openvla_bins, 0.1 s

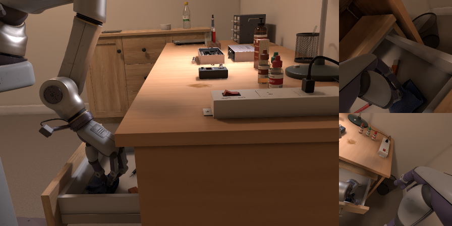R -364 -186 534, 5 94 33, 93 8 -36, 106, tips 16 -12 136, 28 115 137, 6 116 138, -18 116 134. L -162 170 763, 1 92 40, -95 -11 28, 1, tips 17 -44 136, 23 -62 138, 5 -62 137, -12 -58 134. Camera 942, -5 -95 -32

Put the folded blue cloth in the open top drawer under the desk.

128 128 128 128 128 128 255 128 128 128 128 128 128 128 128 128 128 128 128 128 129 127 128 131 129 0 128 128 128 128 128 128 128 128 128 128 128 128
